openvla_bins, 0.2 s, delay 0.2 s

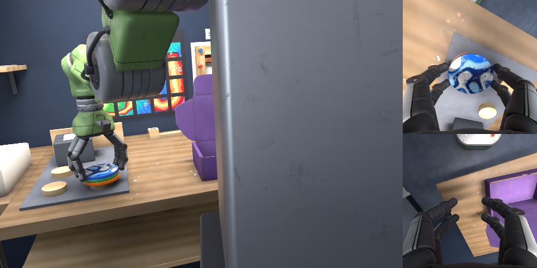R 291 -78 795, -1 94 33, -100 -1 -1, 44, tips 18 -30 146, 18 30 146, -18 30 146, -18 -30 146. L -252 86 767, 6 96 26, -79 21 -58, 80, tips 19 50 147, 18 -46 147, -18 -47 147, -18 50 146. Base. Camera 320, -6 -96 -26

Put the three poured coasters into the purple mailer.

128 128 128 128 128 128 90 128 128 128 128 128 128 128 128 128 128 128 128 128 128 128 128 128 128 200 128 127 128 128 128 128 128 128 128 128 127 128 128 128 128
